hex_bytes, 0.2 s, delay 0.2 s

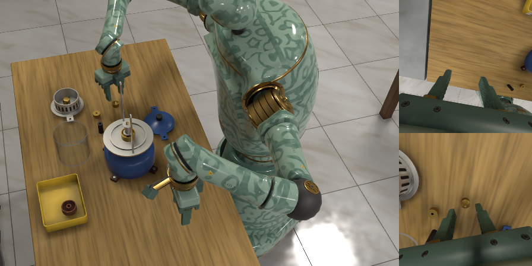R -229 1304 1306, 0 100 0, 76 0 65, 39. L 10 1091 708, 0 100 1, -31 -1 95, 55. Base. Camera 1361, 4 75 66, 100 -5 0

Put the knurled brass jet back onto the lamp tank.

7FC7F88CF7F780B80FA2E8008008008008008007F4800800800
